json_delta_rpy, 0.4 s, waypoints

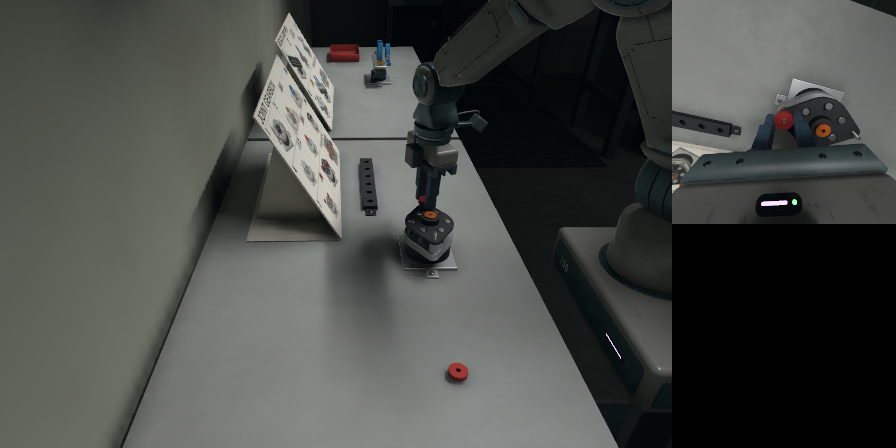R 421 -165 92, 1 0 -100, -35 94 0, 27. Camera 572 650 563, 2 -84 -55, -100 -2 -1

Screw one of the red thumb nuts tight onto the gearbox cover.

{"arm": {"position": {"x": -0.3, "y": -0.9, "z": -0.1}, "rotation": {"roll": 0.0, "pitch": 0.0, "yaw": -2.4}, "grip": 0.00}}
